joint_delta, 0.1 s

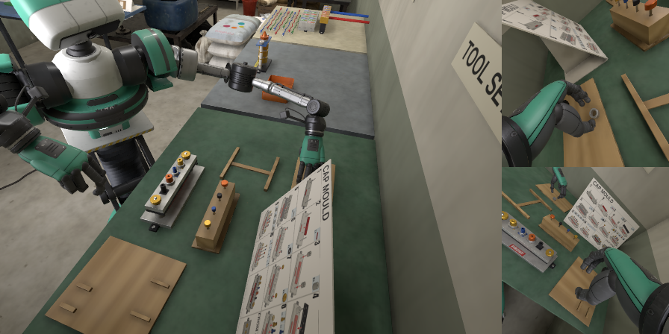R joints 133 66 -104 123 103 -61 14, 436 -133 235, 0 1 -100, 71 70 0, 39, tips 14 20 124, 24 74 125, 6 74 125, -10 40 66, -22 39 60. L joints 62 62 -44 64 100 -72 -54, 574 440 51, 0 -1 -100, -70 71 -1, 37, tips 14 -21 124, 24 -73 126, 6 -73 125, -10 -40 66, -21 -39 60. Torso joints 233. Base. Camera 968 -104 702, -56 46 -70, 60 80 4

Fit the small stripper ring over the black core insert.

R500500500500500500500501t500500500i500501500r500500500l500500500 L482496499501496520493499t500500500m500500500l501500500 B500500500
